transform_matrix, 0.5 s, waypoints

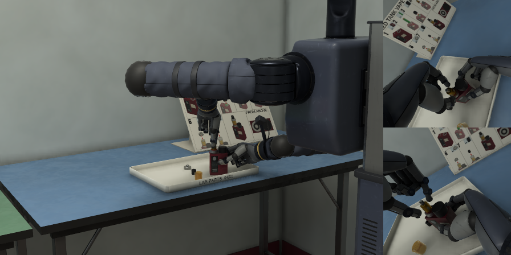R 510 -3 51, 54 73 -42, 80 -60 0, 23, tips 15 27 124, 24 65 126, 6 66 125, -10 43 56, -22 42 51. L 521 17 113, 0 1 -100, -69 72 1, 12, tips 15 -28 124, 15 -66 126, 6 -44 72, -10 -41 65, -22 -39 59. Base. Camera -810 1141 532, 77 -60 -21, -62 -79 -2
right matrix: 0.254 0.803 0.539 0.510 0.339 -0.596 0.728 -0.003 0.906 -0.002 -0.424 0.051; gripper: 0.023; thumb: 0.015 0.027 0.124; index: 0.024 0.065 0.126; middle: 0.006 0.066 0.125; ring: -0.010 0.043 0.056; little: -0.022 0.042 0.051
left matrix: -0.721 -0.693 0.002 0.521 -0.693 0.721 0.012 0.017 -0.009 0.007 -1.000 0.113; gripper: 0.012; thumb: 0.015 -0.028 0.124; index: 0.015 -0.066 0.126; middle: 0.006 -0.044 0.072; ring: -0.010 -0.041 0.065; little: -0.022 -0.039 0.059
base: 0.000 0.000 0.000

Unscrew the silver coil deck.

right matrix: 0.254 0.803 0.540 0.510 0.339 -0.596 0.727 -0.003 0.906 -0.002 -0.424 0.051; gripper: 0.008; thumb: 0.019 0.058 0.113; index: 0.021 0.046 0.119; middle: 0.005 0.053 0.119; ring: -0.010 0.042 0.056; little: -0.021 0.041 0.051
left matrix: -0.999 -0.043 0.003 0.523 -0.043 0.999 0.002 0.016 -0.003 0.001 -1.000 0.114; index: 0.015 -0.065 0.126; middle: 0.006 -0.044 0.074; ring: -0.010 -0.040 0.066; little: -0.021 -0.039 0.059
